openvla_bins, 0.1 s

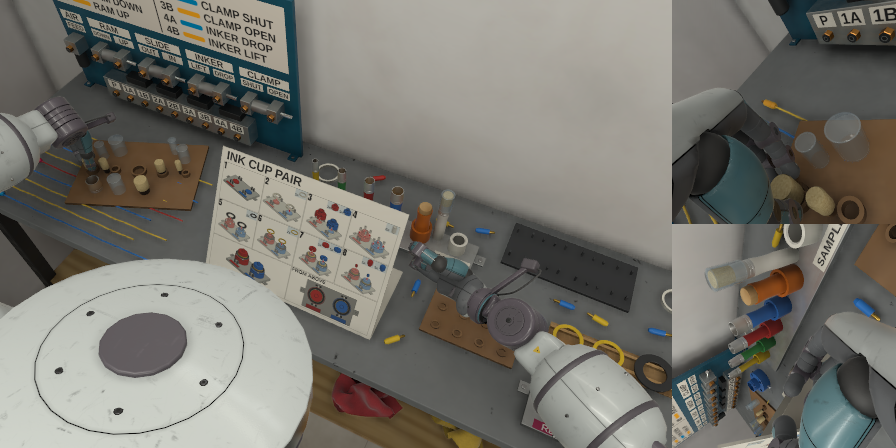R 141 42 1062, -82 -57 10, 4 12 99, 11, tips 24 36 133, 26 80 136, 9 55 93. L -627 -163 1389, -1 60 80, 58 66 -49, 19, tips 21 -36 153, 34 -75 155, 9 -76 154. Base. Camera 1059, 1 -61 -80

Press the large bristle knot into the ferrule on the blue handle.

128 128 128 128 128 128 24 128 128 128 128 128 128 128 128 128 128 124 123 128 128 128 10 128 128 128 128 129 128 129 129 128 128 128 128
